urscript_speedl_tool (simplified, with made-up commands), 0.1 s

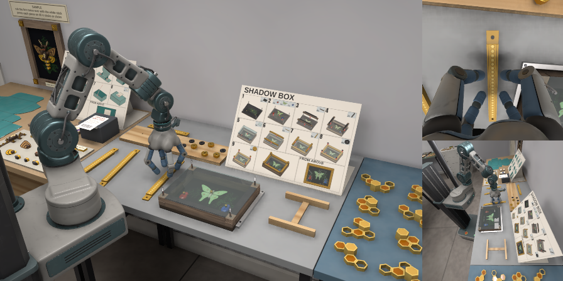R -188 810 1279, 0 100 0, 35 0 -94, 50, tips 0 -34 157, 35 0 157, 0 35 157, -34 0 157. Base. Camera 846, -2 48 88, 100 4 0

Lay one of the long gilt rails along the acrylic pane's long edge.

speedl(in_tool([0.002, 0.006, 0.046, 0.00, 0.00, 0.00]), a=5)
rq_move(176)
set_thumb([0.000, 0.000, 0.000])
set_index([0.000, 0.000, 0.000])
set_middle([0.000, 0.000, 0.000])
set_ring([0.000, 0.000, 0.000])
set_base([0.000, 0.000, 0.00])
